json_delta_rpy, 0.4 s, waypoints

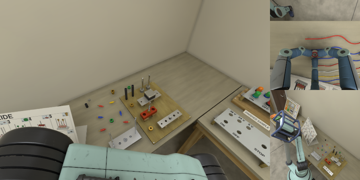R 242 518 13, 0 -1 -100, 50 87 -1, 16, tips 0 -17 132, 14 8 131, -13 7 131. Base. Camera 39 168 696, 56 -37 -74, -55 -84 0

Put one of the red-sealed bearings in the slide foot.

{"arm": {"position": {"x": 5.4, "y": -56.3, "z": 72.4}, "grip": 0.01, "thumb": {"thumb_x": 0.0, "thumb_y": 8.2, "thumb_z": -5.4}, "index": {"index_x": -11.3, "index_y": -7.1, "index_z": -8.7}, "middle": {"middle_x": 12.4, "middle_y": -6.8, "middle_z": -8.9}}, "base": {"forward": 0.0, "left": 0.1, "turn_left": 0.0}}
